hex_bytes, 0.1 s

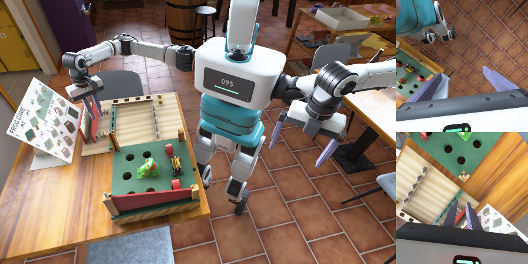R -442 677 736, 0 100 0, -73 0 -69, 25. L 306 520 410, 0 100 0, 88 0 -48, 128. Base. Camera 939, 2 73 69, 100 -2 0

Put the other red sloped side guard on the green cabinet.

6D87EA8437FF8098B5CEE800800800800800800000800800800
